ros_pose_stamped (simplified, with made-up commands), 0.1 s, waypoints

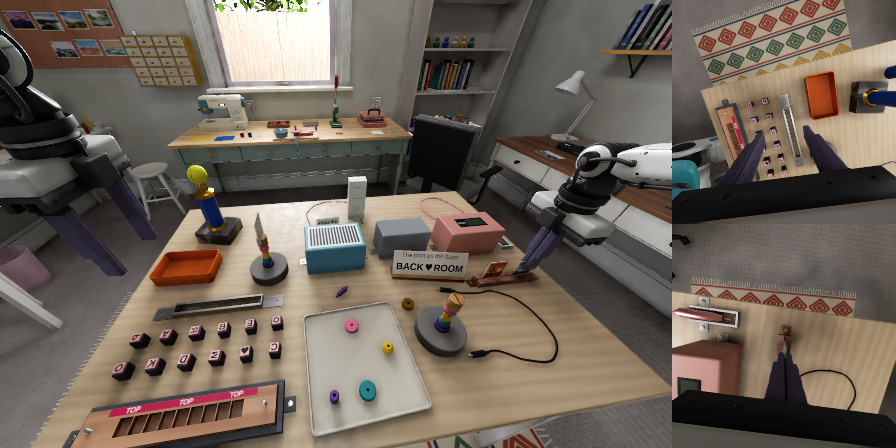R 574 -419 62, 0 0 -100, -97 -23 0, 1. L 384 373 212, 0 0 -100, 99 14 0, 70. Base. Head 6 38. Camera 156 9 474, 78 8 -62, 11 -99 0
right_pose: {position: {x: 0.5739, y: -0.4190, z: 0.0622}, orientation: {x: 0.785, y: -0.620, z: 0.003, w: 0.001}}
right_gripper: {position: 0.0007}
left_pose: {position: {x: 0.3843, y: 0.3734, z: 0.2117}, orientation: {x: 0.655, y: 0.756, z: 0.001, w: 0.000}}
left_gripper: {position: 0.0701}
base: {forward: 0.0000, left: 0.0000, turn_left: 0.000}
head: {pan: 0.106, tilt: 0.665}

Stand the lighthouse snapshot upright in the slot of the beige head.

right_pose: {position: {x: 0.5735, y: -0.4188, z: 0.0632}, orientation: {x: 0.785, y: -0.620, z: 0.000, w: -0.003}}
right_gripper: {position: 0.0001}
left_pose: {position: {x: 0.3843, y: 0.3735, z: 0.2117}, orientation: {x: 0.649, y: 0.761, z: -0.001, w: 0.000}}
base: {forward: 0.0002, left: 0.0000, turn_left: 0.001}
head: {pan: 0.097, tilt: 0.664}
